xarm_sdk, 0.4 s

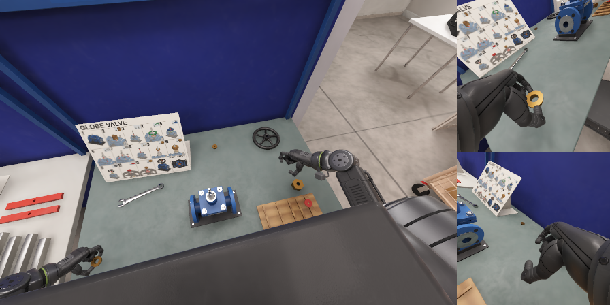R 361 -299 202, -1 40 -92, 93 35 14, 24, tips 14 14 91, 13 65 91, 5 37 62, -8 34 55, -18 33 50. L 217 456 55, -19 -32 -93, -87 50 1, 17, tips 14 -18 91, 14 -59 92, 6 -37 55, -8 -35 49, -18 -34 44. Base. Head -13 58. Camera 118 -14 797, 51 -12 -85, -23 -97 0
right.set_servo_cartesian([361.3, -298.8, 201.9, 171.4, -21.8, 113.7])
right.set_gripper_position(257)
right.move_thumb(13.6, 13.8, 90.8)
right.move_index(13.2, 65.0, 91.5)
right.move_middle(5.4, 36.6, 62.1)
right.move_ring(-8.4, 34.3, 55.3)
right.move_little(-18.0, 33.0, 49.9)
left.set_servo_cartesian([217.3, 456.3, 55.4, 179.5, -21.6, -119.8])
left.set_gripper_position(180)
left.move_thumb(13.7, -18.2, 90.5)
left.move_index(13.8, -59.3, 92.2)
left.move_middle(5.6, -36.5, 54.9)
left.move_ring(-8.2, -34.7, 48.9)
left.move_little(-18.0, -34.1, 44.0)
base.move(0.0, 0.0, 0.0)
head.move(-13.2, 58.1)

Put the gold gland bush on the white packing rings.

right.set_servo_cartesian([361.0, -299.4, 201.9, 171.3, -21.8, 113.7])
right.set_gripper_position(256)
right.move_index(13.2, 65.0, 91.4)
right.move_middle(5.5, 36.6, 62.2)
right.move_ring(-8.4, 34.3, 55.5)
right.move_little(-17.8, 33.0, 49.9)
left.set_servo_cartesian([229.7, 365.9, 123.3, 179.9, -22.0, -119.9])
left.set_gripper_position(24)
left.move_thumb(13.6, -21.0, 89.3)
left.move_index(15.0, -54.2, 90.2)
left.move_middle(5.6, -36.5, 54.8)
left.move_ring(-8.3, -34.8, 48.9)
left.move_little(-17.6, -33.6, 44.5)
base.move(0.0, 0.2, 0.0)
head.move(-13.2, 58.0)
